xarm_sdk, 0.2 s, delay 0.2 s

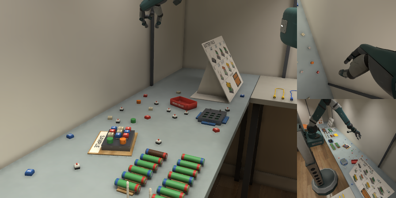R 617 -209 355, 14 -50 -85, 96 27 0, 14, tips 15 26 125, 15 67 125, 7 44 74. Base. Camera 163 833 426, 39 -87 -31, -91 -41 1
arm.set_servo_cartesian([616.9, -209.0, 354.8, 179.8, 31.5, 105.3])
arm.set_gripper_position(123)
arm.move_thumb(14.7, 26.4, 124.7)
arm.move_index(15.0, 67.0, 125.2)
arm.move_middle(6.5, 43.8, 74.0)
base.move(0.0, 0.0, 0.0)

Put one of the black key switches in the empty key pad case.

arm.set_servo_cartesian([559.1, -218.9, 320.3, 179.9, 31.0, 101.8])
arm.set_gripper_position(148)
arm.move_thumb(14.7, 24.5, 124.7)
arm.move_index(15.0, 68.9, 125.2)
arm.move_middle(6.5, 43.4, 73.9)
